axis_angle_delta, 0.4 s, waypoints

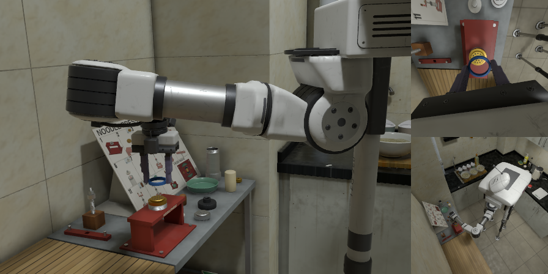R 576 -327 169, 1 -1 -100, -99 13 -1, 48. Base. Camera 408 644 501, 4 -97 -23, -100 -3 -4

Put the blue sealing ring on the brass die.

position: 0.5 0.7 -1.5; rotation: 0.99 0.12 -0.09 0.3; gripper: 4.2
base: 0.0 0.0 0.0
